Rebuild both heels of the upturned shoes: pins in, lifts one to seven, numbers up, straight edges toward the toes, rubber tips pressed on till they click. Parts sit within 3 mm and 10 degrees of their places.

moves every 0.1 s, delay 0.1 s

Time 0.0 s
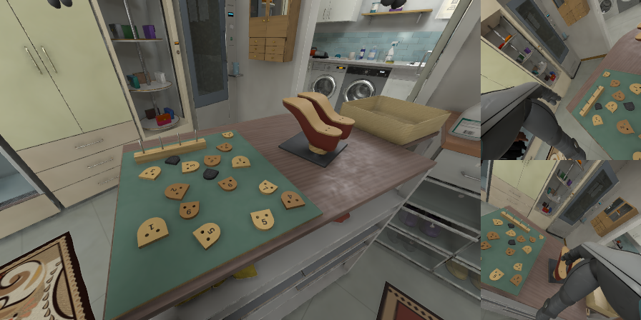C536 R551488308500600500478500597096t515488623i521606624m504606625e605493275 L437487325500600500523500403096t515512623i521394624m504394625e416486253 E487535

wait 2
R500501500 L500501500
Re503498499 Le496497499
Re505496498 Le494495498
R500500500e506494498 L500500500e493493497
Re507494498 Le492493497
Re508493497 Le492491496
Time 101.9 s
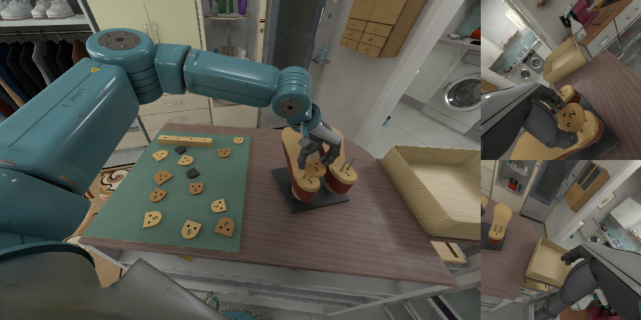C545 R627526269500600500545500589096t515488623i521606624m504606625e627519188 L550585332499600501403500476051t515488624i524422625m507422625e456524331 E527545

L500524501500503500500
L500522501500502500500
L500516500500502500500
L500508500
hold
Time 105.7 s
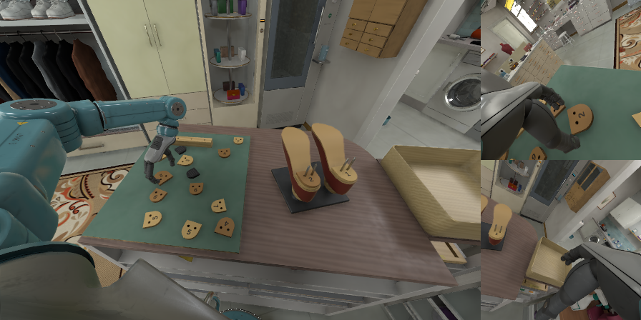C545 R627526269500600500545500589096t515488623i521606624m504606625e627519188 L432615354500600500545500589067t515494625i524412625m507412625e408547321 E527545

L492504502
hold
L500501500500501500500
hold
L501500500500500500500
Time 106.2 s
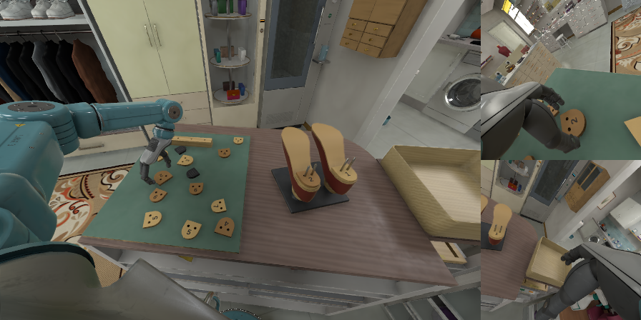C545 R627526269500600500545500589096t515488623i521606624m504606625e627519188 L430616354500600500546500589067t515494625i524412625m507412625e407547321 E527545

hold
L500500500
hold
L500501500t500498500i500502500m500501500
L500505499t500494500i500503500m500503500
L501510498t500499500i500501500m500501500
L501513498
L500513499
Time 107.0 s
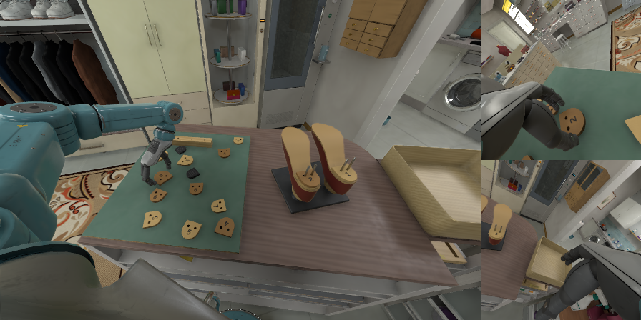C545 R627526269500600500545500589096t515488623i521606624m504606625e627519188 L430619354500600500546500589062t515491625i524414625m507414625e408548321 E527545

L500508500
hold
hold
hold
Lt500496500i500505500m500505500
L500502500
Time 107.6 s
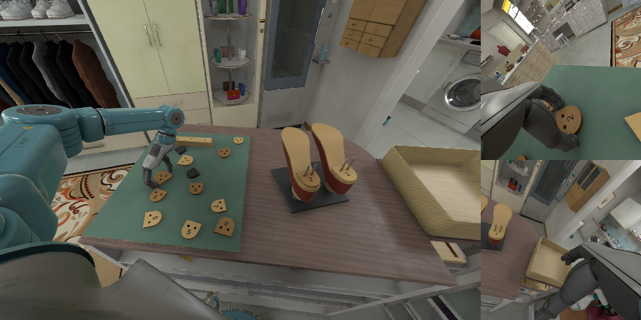C545 R627526269500600500545500589096t515488623i521606624m504606625e627519188 L430621354500600500546500589063t515492624i524415625m507414625e408549321 E527545

L500501500i500505500
Lt500495500i500505500m500505500
Li500505500m500505500
Lt500495500i500505500m500505500
Lt500501500i500505500m499500500
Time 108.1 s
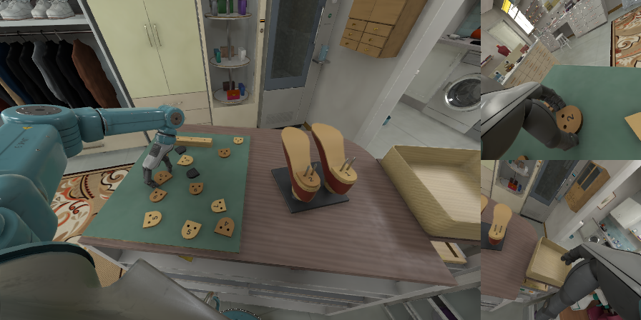C545 R627526269500600500545500589096t515488623i521606624m504606625e627519188 L430621353500600500546500589055t515490624i524422625m506418625e408549321 E527545

Lt499500500i499500500
Lt500495500i499501500m500502500
Lt500490500i500503500m500504500
Lt501488499i500505499m500506499
L500496500
L501489500t501489499i499506499m500507499
L508479500500498500500t500489499
L519472499500495500500m500506499e504489504
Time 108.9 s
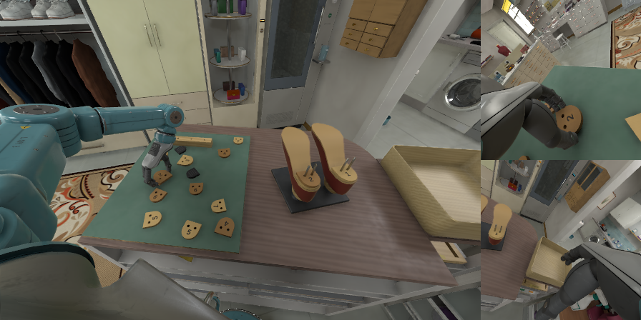C545 R627526269500600500545500589096t515488623i521606624m504606625e627519188 L430618353500600500546500589053t516488624i524423625m506419625e407547321 E527545

L534468499500487500500e511488508
L546466498500478500500
L554468497500471500500
L557471497500468500500
L558474498500466500500
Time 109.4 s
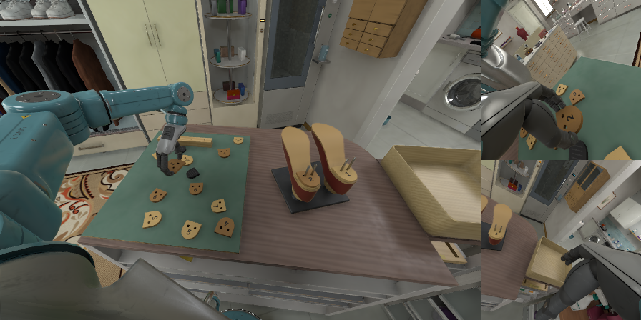C545 R627526269500600500545500589096t515488623i521606624m504606625e627519188 L452601352499600501512500599052t515488624i524423625m506419625e415543325 E527545

L559475498500466499500e517493508
L560476497500466499500e516492507
L560478497500467499500e515492506
L561479497500467499500e514493505
L561480497500466499500e514493505
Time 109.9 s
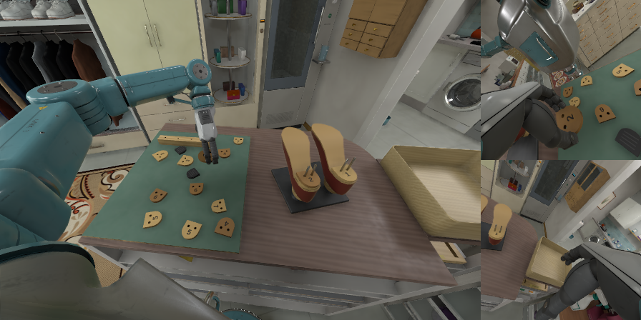C545 R627526269500600500545500589096t515488623i521606624m504606625e627520188 L483589351499600500453499588052t515488624i524423625m506419625e424539329 E527545

L561480497500466499500e516491505
L561480497500466499500e518490505
L562481498501466499500e519489504
L562483498501466499500e524484504
L563484498501467499500
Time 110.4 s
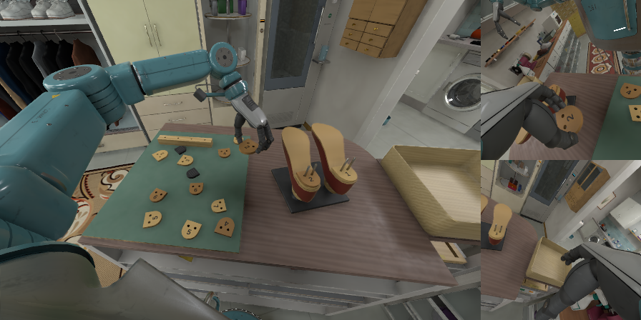C545 R627526269500600500545500589096t515488623i521606624m504606625e627519188 L519577349499600500408499540052t515488624i524423625m506419625e435533331 E527545

L563485497501467499500
L563487497501466499500
L564489498501466499500e546473495
L564492498501467499500e554473490
L563496498501469499500e558479485
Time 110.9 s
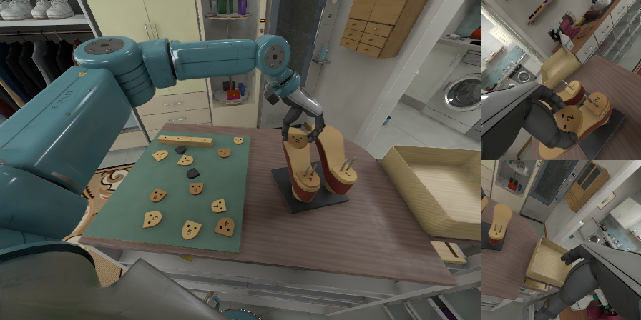C545 R627526269500600500545500589096t515488623i521606624m504606625e627519188 L549571347499600499401499486052t515488624i524423625m506419625e458521330 E527545

L555503498502476499500e556490484
L545509499502485499500e548500485
L530510500501492499500
L517509501
L507506501
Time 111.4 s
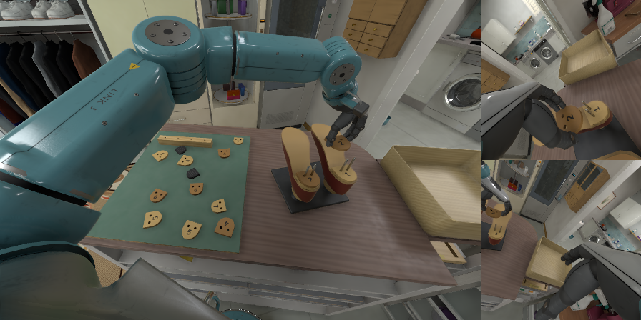C545 R627527269500600500545500589096t515488623i521606624m504606625e627520188 L572573346500600499410499456052t515488624i524423625m506419625e479520323 E527545

L502503501
L500501501501500500500
hold
Lt499489499
hold
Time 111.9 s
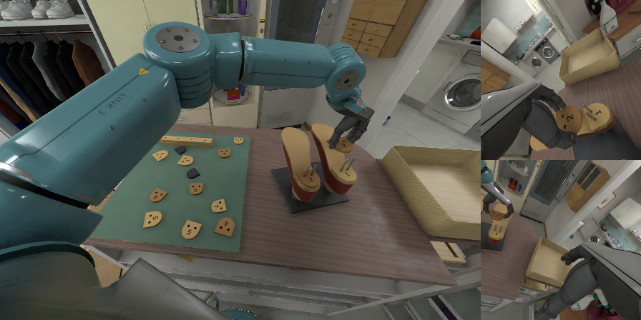C545 R627527269500600500545500589096t515488623i521606624m504606625e627520188 L573575346500600500410500456052t515488624i524423625m506419625e480521323 E527545

hold
L504501495500501500500
L508503490
L513505483500502500500
L516507479500503500500
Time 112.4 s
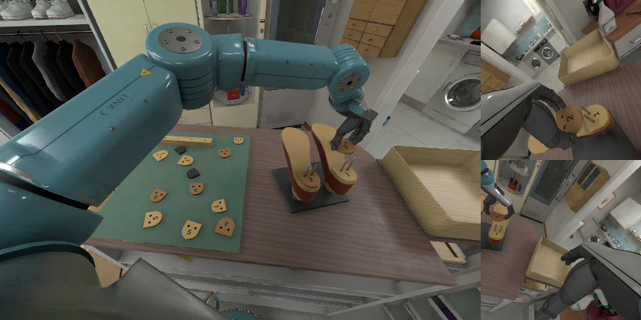C545 R627527269500600500545500589096t515488623i521606624m504606625e627520188 L575576344500600500410500457052t514488624i524423625m506419625e482521322 E527545

L514508482500503500500
L508508490
L503509496
L501510499
L500513500
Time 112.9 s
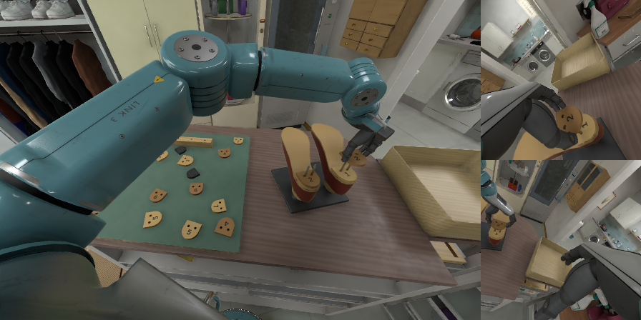C545 R627527269500600500545500589096t515488623i521606624m504606625e627520188 L580580337500600500409500460052t514488624i524423625m506419625e486524321 E527545

L500516501
L500521501500499500500e501506500
L501524500500498500500
L501521500
L500516500500499500500
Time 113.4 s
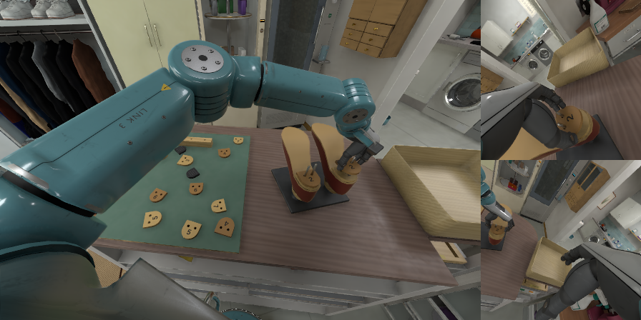C545 R627526269500600500545500589096t515488623i521606624m504606625e627519188 L580591337500600500409500458052t514488624i524423625m506419625e487527321 E527545

L500508500
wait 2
L500500500
Lt501492500i500504500m500504500
Lt500497500i500501500m500501500
L500499500t500501500i500499500m500499500
L499499500t500501500i500499500m500499500
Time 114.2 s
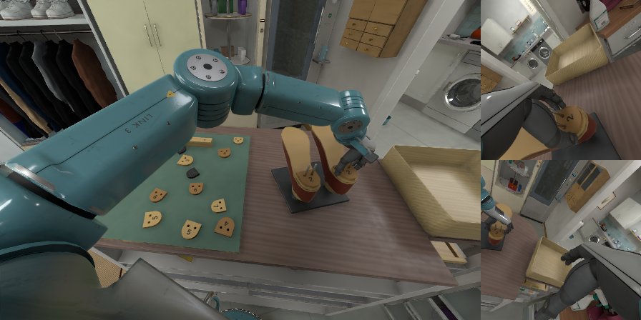C545 R627526269500600500545500589096t515488623i521606624m504606625e627519188 L580593337500600500409500458055t514490625i524422625m506418625e487529321 E527545

L499498500t500502500i500498500m500498500
L499494500t500502500i500497500m500498500
L500487499t500504500i500494500m500496500
L500475500t500502500i500494500m500497500
L498466501
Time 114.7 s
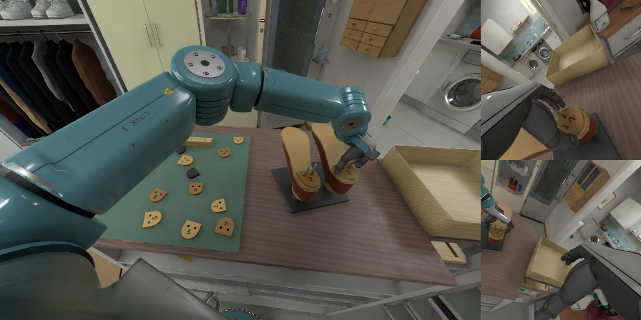C545 R627526269500600500545500589096t515488623i521606624m504606625e627519188 L580587337500600500409500458063t514493625i524416625m507414625e486526321 E527545

L488462503500498500500t501500500i500498500e486475502
L476464506500495500500e475472505
L460470511500489500500i500499500e464470508
L448480515500484500500e455473509
L442489517500480500500e452476507
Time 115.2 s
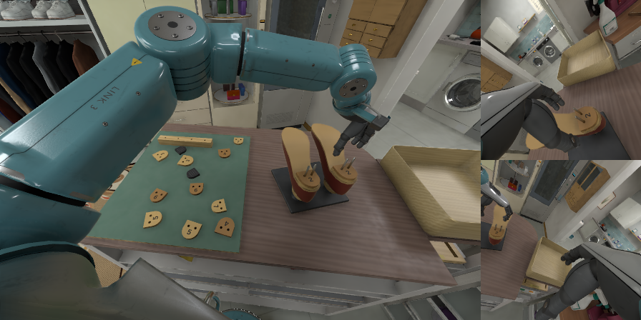C545 R627527269500600500545500589096t515488623i521606624m504606625e627520188 L567571341500600501415500448064t515493625i524414625m507414625e471512324 E527545

L440497516499479500500e453481504
L440502516499479501500
L440506517499479501500
L440509517500478501500
L440511517500478501500e460499499
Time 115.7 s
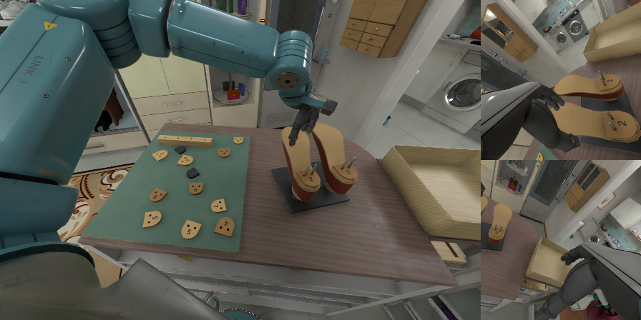C545 R627526269500600500545500589096t515488623i521606624m504606625e627519188 L533571350500600500444500417065t515493625i524414625m507414625e447506325 E527545

L441512517500479501500e462500497
L441514517500479501500e462505497
L442515516500479500500e461516499
L442516516500479500500e461520498
L441516516500478501500e463521496
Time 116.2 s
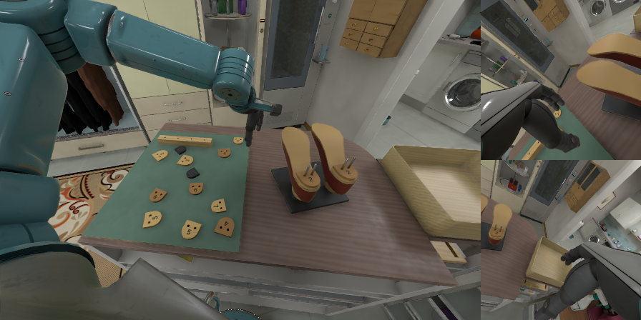C545 R627526269500600500545500589096t515488623i521606624m504606625e627519188 L502579359501600500480500402065t515493625i524414625m507414625e425511324 E527545

L442516517500478501500e464523494
L442517517500479501500e466523492
L443518516500479501500e466525490
L443519516500479500500
L443520516500479500500
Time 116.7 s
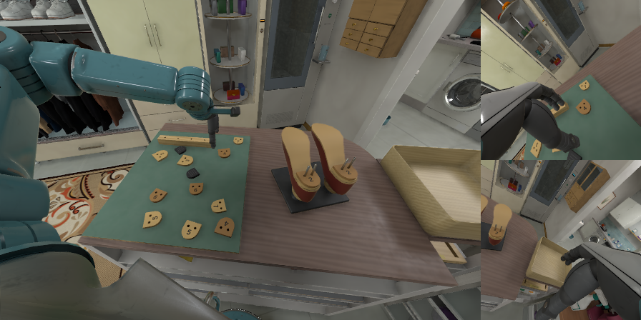C545 R627526269500600500545500589096t515488623i521606624m504606625e627519188 L471588368500600500519500402065t515493625i524414625m507414625e407524319 E527545

L443520516500479501500
L443521516500478501500
L443521516500478500500
L444522516500479500500
L445524515500480501500
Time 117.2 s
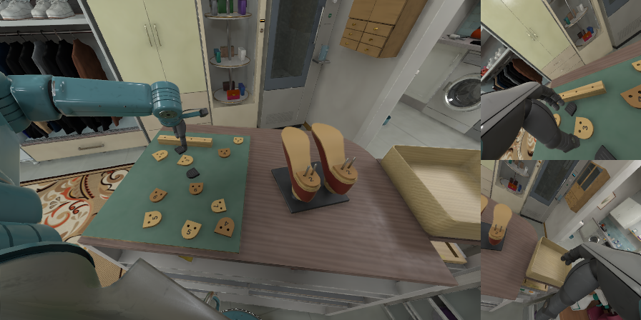C545 R627526269500600500545500589096t515488623i521606624m504606625e627519188 L440599376501600500555500417065t515493625i524414625m507414625e397533313 E527545

L447525515500482501500
L455524513500487500500
L464521510501492500500
L476515507501496501500
L485510504
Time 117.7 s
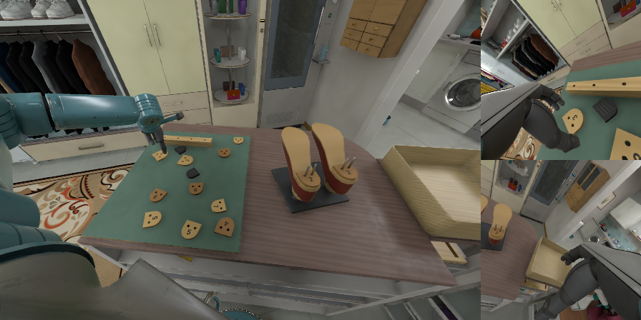C545 R627526269500600500545500589096t515488623i521606624m504606625e627519188 L420610382500600500571500430065t515493625i524414625m507414625e394537310 E527545

L494505502
L498502500500500500500
hold
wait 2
L500503500i500501500
L500508499t500490500i500505500m500505500
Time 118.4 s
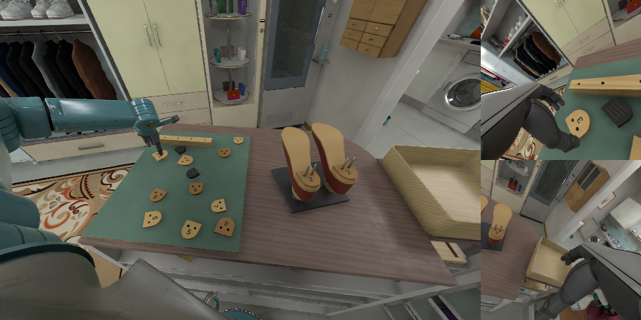C545 R627526269500600500545500589096t515488623i521606624m504606625e627519188 L417612383500600500572500430065t515493625i524414625m507414625e394538310 E527545

L500515499t500498500i500502500m500502500
L500519500t500492499i500505500m500505499
L500519500t500502500i500501500m500501500
L501516500t500502500i500499500
L500509500i500498500m500499500
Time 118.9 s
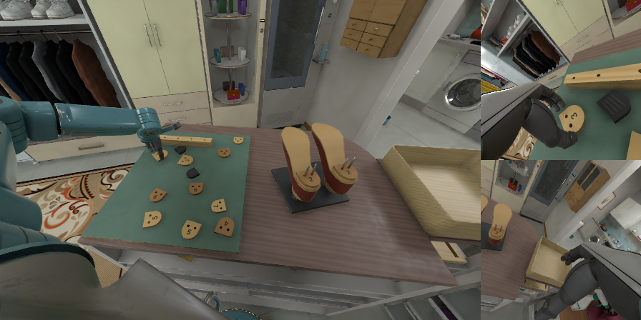C545 R627526269500600500545500589096t515488623i521606624m504606625e627519188 L417620383500600500572500430054t515487624i524418625m506418625e396539312 E527545

Li500499500m500499500
hold
hold
Lt500495500i500505500m500505500
L500501500
Li500505500
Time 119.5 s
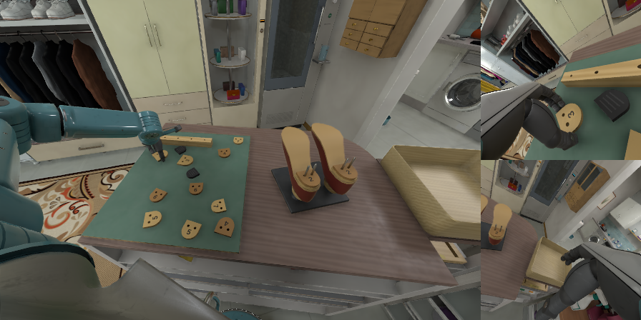C545 R627526269500600500545500589096t515488623i521606624m504606625e627519188 L417621383500600500572500430053t515488624i524420625m506420625e396540313 E527545

Lt500495500i500505500m500505500
Lt501500500i500505500m500500501
Li500501500
Lt501495500i500501500m500501500
Lt500490499i499502499m500503499
Lt501487499i499504499m500504499
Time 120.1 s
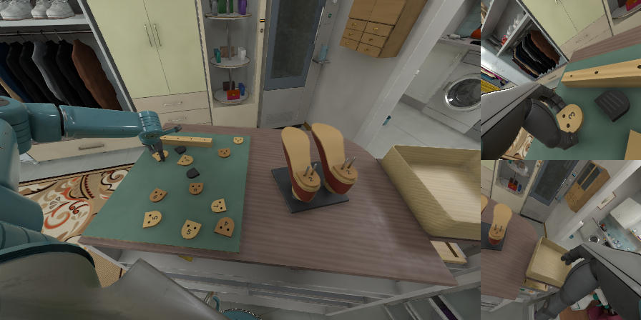C545 R627526269500600500545500589096t515488623i521606624m504606625e627519188 L417621383500600500572500430050t515488624i524423625m506423625e396540313 E527545

hold
L499500500i500505500m500505499
L499496500
L501491499t500488499
L508487497500501500500i500506499
L516486495500503500500
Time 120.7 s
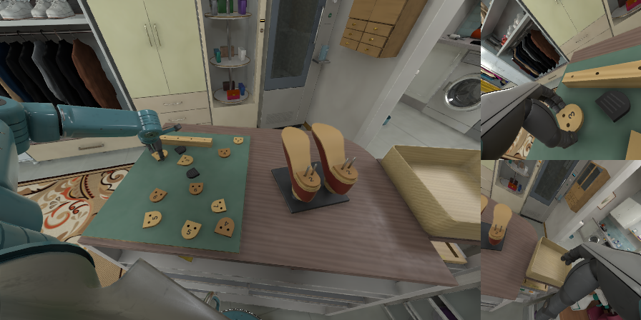C545 R627526269500600500545500589096t515488623i521606624m504606625e627519188 L418618382500600500572500430049t515487624i524423625m507423625e395539312 E527545

L529484491500508500500
L541482487500515500500
L549479484500522500500
L552478483500527500500
L553478483500529500500
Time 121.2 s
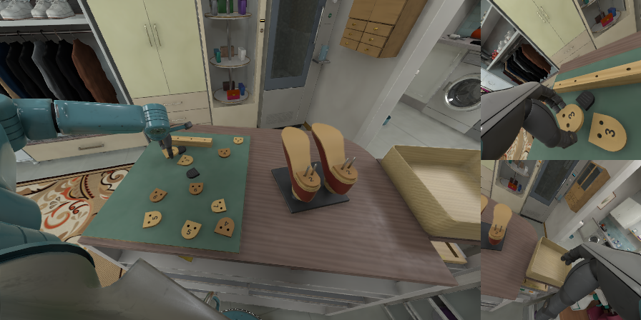C545 R627526269500600500545500589096t515488623i521606624m504606625e627519188 L439608375499600500547501412049t515487625i524423625m507423625e395537311 E527545

L553479482499530499500
L554478482499530499500e507491506
L554478483500530500500e510487509
L553479482500529500500
L553479482500529500500
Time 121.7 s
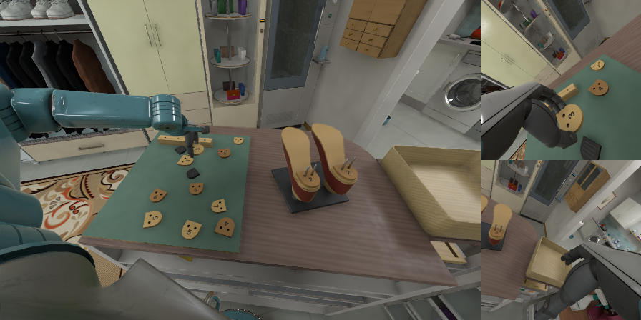C545 R627526269500600500545500589096t515488623i521606624m504606625e627520188 L465598367499600501499501400049t515487625i524423625m507423625e399533315 E527545

L553478483499529499500
L554479483499530499500
L554479483500530500500e525485514
L554479482500529500500e528483514
L553480482500529499500e530485513
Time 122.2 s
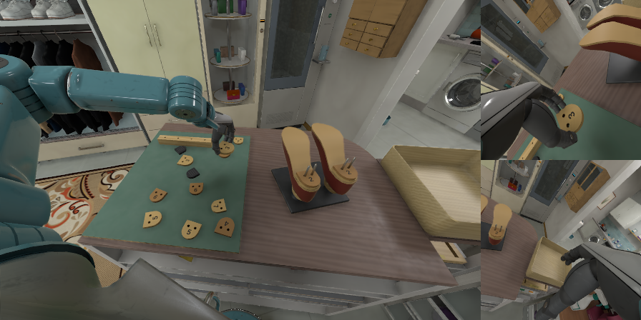C545 R627526269500600500545500589096t515488623i521606624m504606625e627519188 L494587357499600500447500415049t515487625i524423625m507423625e411526322 E527545

L553481482500529499500e532486512
L554481483500530500500
L555481483500530500500
L555484482499529499500
L553488482500527499500
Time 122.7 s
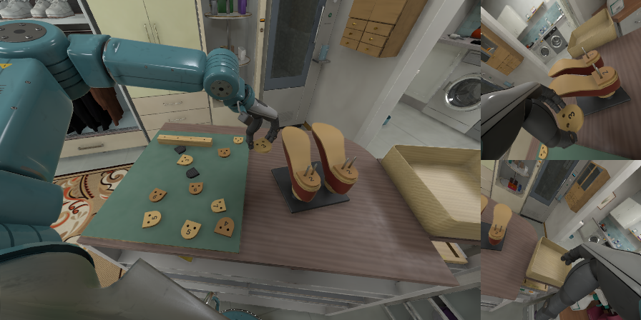C545 R626525268500600500545500589096t515488623i521606624m504606625e627519188 L525575347500600500409500459049t515487625i524423625m507423625e431520329 E527545

L546493485500520500500e541498506
L538497488500512500500
L526500491500506499500
L515503494t502489499i499505500
L506502498
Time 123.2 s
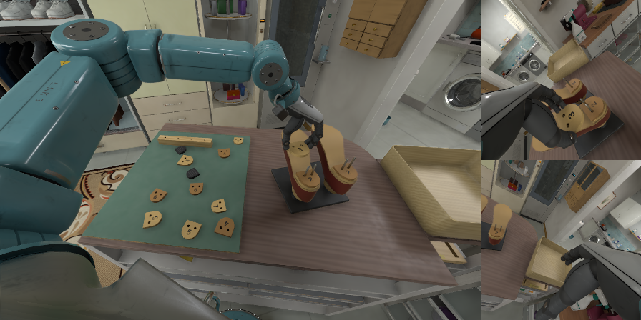C545 R627526269500600500545500589096t515488623i521606624m504606625e627519188 L543574341500600500402500479049t515487625i524423625m507423625e447520331 E527545

hold
L500500500
hold
hold
L503502496
L507503491500499500500
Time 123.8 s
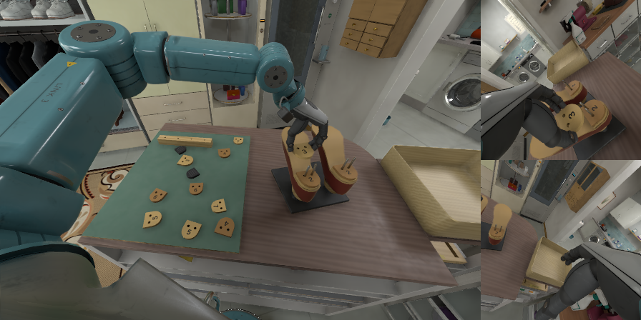C545 R627526269500600500545500589096t515488623i521606624m504606625e627519188 L544574340500600500402500479049t516487625i524423626m507423625e448521331 E527545

L513505484500498500500
L516507480499497500500
L513508483499497500500
L508508489
L504508495
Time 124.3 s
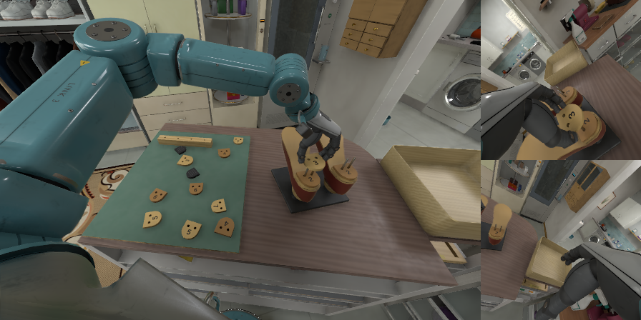C545 R627526269500600500545500589096t515488623i521606624m504606625e627519188 L550578332500600499403500475049t516487625i524423626m507423625e454520330 E527545

L501509498t500488499e502501500
L500511500e503501500
L500512500500501500500
L500518500500502500500
L500522501500503500500
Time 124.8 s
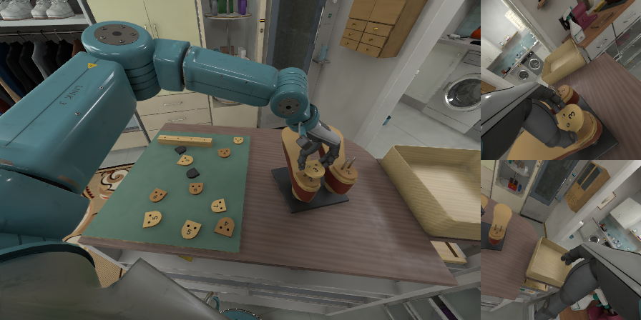C545 R627526269500600500545500589096t515488623i521606624m504606625e627519188 L550586332500600499403500477049t515486625i524423626m507423625e455522331 E527545

L500520501500503500500
L500515500500502500500
L500508500
hold
hold
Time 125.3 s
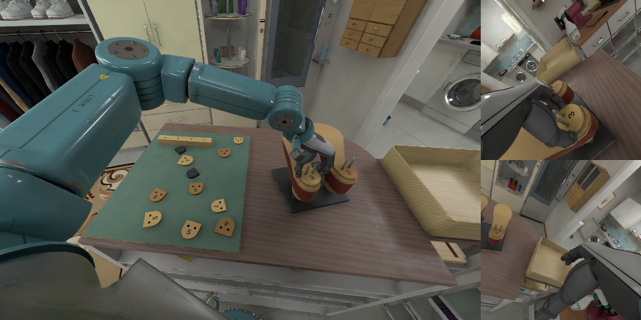C545 R627526269500600500545500589096t515488623i521606624m504606625e627519188 L550591332500600499402500479049t515487625i524422626m507423625e456526331 E527545

L499500500t500494500i500503500m500503500
Lt500501500i500501500m500501500
L499500500i500499500m500499500
L498499500t500502500i500498500m500498500
L498494500t500502500i500498500m500498500
L499486500t500503500i500498500m500498500
L499474500t500504500i500494500m500495500
Re500500499 L496464501t500502500e493481496
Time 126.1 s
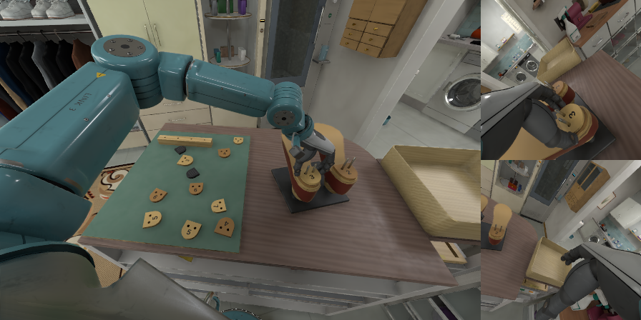C545 R627526269500600500545500589096t515488623i521606624m504606625e627519188 L550585332500600499402500479058t515491625i524418626m507418626e454524331 E527545

L487462505500497500500i500497500
L476467510500493500500
L463480516500489500500
L453492521500486500500
L446504523500484501500e452501494
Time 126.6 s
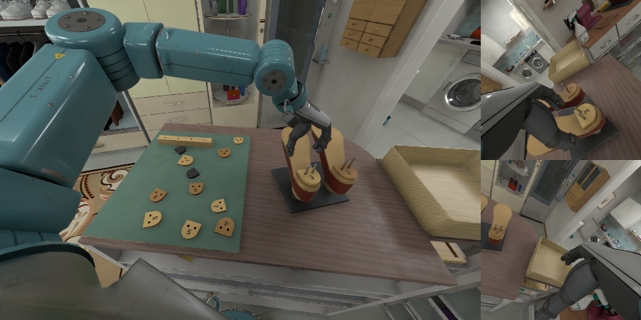C545 R627526269500600500545500589096t515488623i521606624m504606625e627519188 L535571338501600499406500465062t515491625i524414626m507415626e439517329 E527545

L445513523500484501500e453505492
L446519523500484501500e455508490
L446523522500483501500
L447525522500483500500
L448526522500483500500
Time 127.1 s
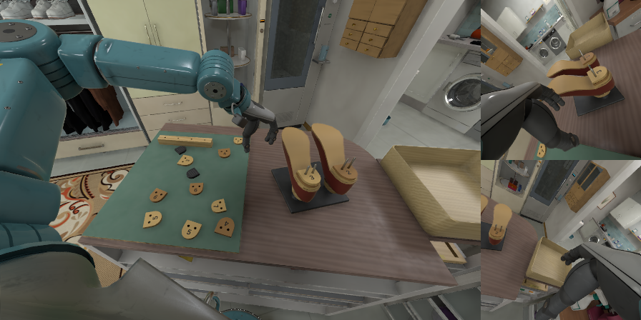C545 R627526269500600500545500589096t515488623i521606624m504606625e627519188 L509580349500600499419500441062t515491625i524414626m507415626e415523324 E527545

L448527522500483501500
L448527522500483501500e468516482
L449528522500483501500e472514483
L449528522501484501500
L449529522501484500500
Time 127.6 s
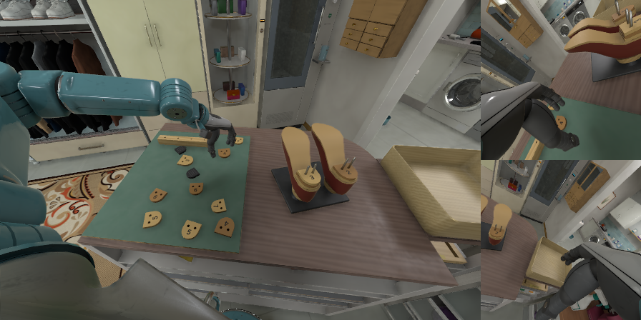C545 R627526269500600500545500589096t515488623i521606624m504606625e627519188 L481594361500600499441500419062t515491625i524414626m507415626e399532314 E527545

L449528522500483500500
L449527522500483501500
L450525521500484501500
L455521518501488500500
L463515515501492500500
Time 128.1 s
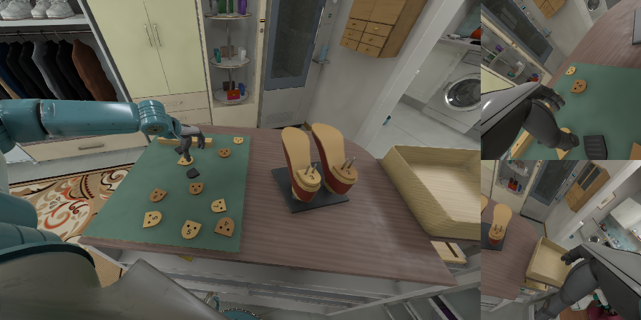C545 R627526269500600500545500589096t515488623i521606624m504606625e627519188 L452609373500600500469500405062t515491625i524414626m507415626e390539306 E527545

L474509511
L484504508500498500500
L492501504
hold
hold
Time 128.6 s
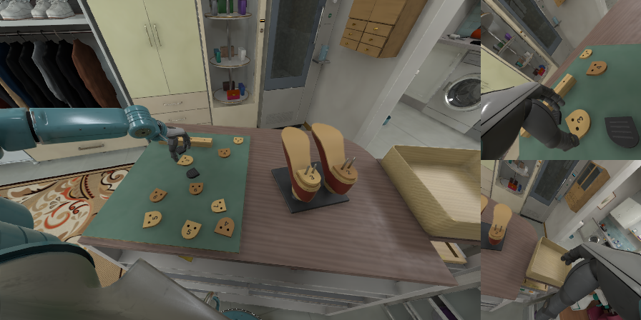C545 R627526269500600500545500589096t515488623i521606624m504606625e627519188 L444612377500600500473500404062t515491625i524414626m507415626e388540304 E527545

hold
L501500500
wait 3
L500505500i500498500
L500511500t501491499i499503499m500505499
L501517500t500498500i500501500m500502500
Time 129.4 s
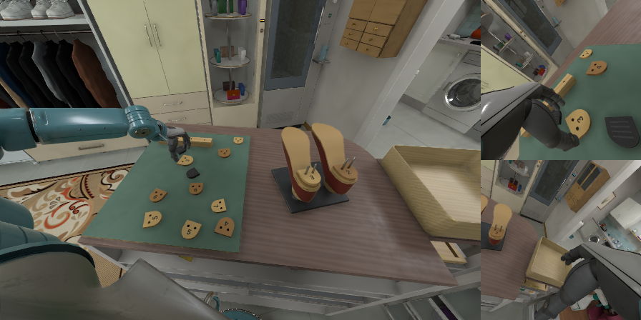C545 R627526269500600500545500589096t515488623i521606624m504606625e627519188 L444614377500600500473500404059t515490625i524414626m507416625e389540305 E527545

L501519500t500498500m500502500
L500517499t500503500i500501500m500499500
L500513499t500502500
L501507500
hold
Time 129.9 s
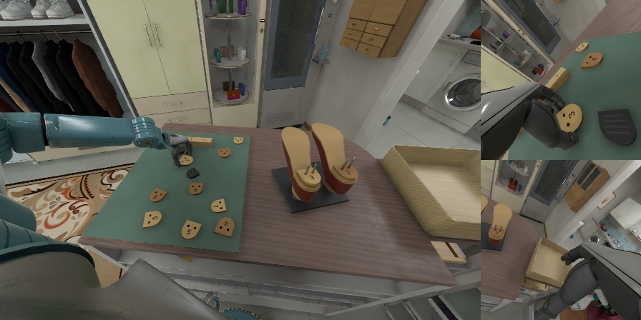C545 R627526269500600500545500589096t515488623i521606624m504606625e627519188 L445621377500600500473500404058t515490624i524417625m507417625e391541307 E527545

hold
hold
Lt500495500i500505500m500505500
L499502500
Li500505500
Li500505500m500505500
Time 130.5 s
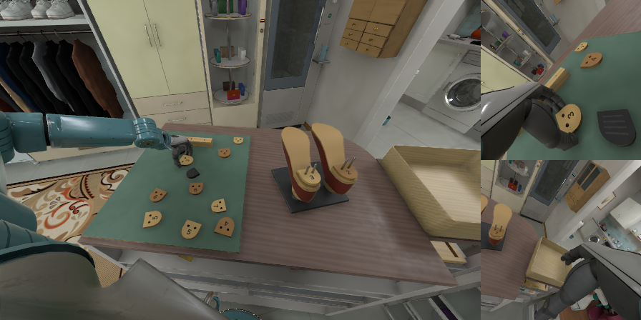C545 R627526269500600500545500589096t515488623i521606624m504606625e627519188 L445621377500600500473500404054t514489624i524420626m507421625e391541307 E527545

Li500505500m500505500
Lt501500500i500505500m500499500
L499502500i500506500m500499500
Lt501498500i500501500m500501500
Lt501493500i499503500m500504500
Lt501489499i499504499m500505499
Lt501488499i499505499m500505499
